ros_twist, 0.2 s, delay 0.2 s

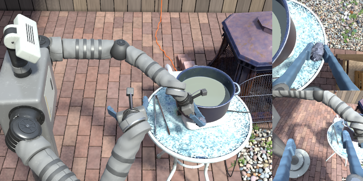R 422 -156 544, -6 85 -53, 97 16 15, 124. L 772 17 222, 54 -6 -84, -11 -99 0, 21. Camera 391 -1096 1578, 5 70 -71, 100 -6 0

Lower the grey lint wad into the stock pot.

right_twist: {linear: {x: 0.000, y: 0.000, z: 0.000}, angular: {x: 0.00, y: 0.00, z: 0.00}}
right_gripper: {position: 0.124}
left_twist: {linear: {x: 0.062, y: 0.182, z: 0.114}, angular: {x: 0.00, y: 0.02, z: 0.00}}
left_gripper: {position: 0.020}
